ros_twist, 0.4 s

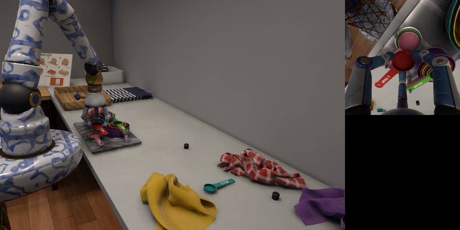R 328 176 95, -2 -1 -100, 98 22 -2, 45, tips 0 -28 146, 27 16 146, -29 17 146. Base. Camera 67 -857 503, 51 80 -33, 85 -52 4

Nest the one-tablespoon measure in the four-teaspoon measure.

twist: {linear: {x: -0.009, y: 0.054, z: 0.000}, angular: {x: -0.01, y: -0.01, z: -0.15}}
gripper: {position: 0.030}
thumb: {thumb_x: 0.000, thumb_y: 0.000, thumb_z: 0.000}
index: {index_x: 0.000, index_y: 0.000, index_z: 0.000}
middle: {middle_x: 0.000, middle_y: 0.000, middle_z: 0.000}
cmd_vel: {linear: {x: 0.000, y: 0.000}, angular: {z: 0.000}}
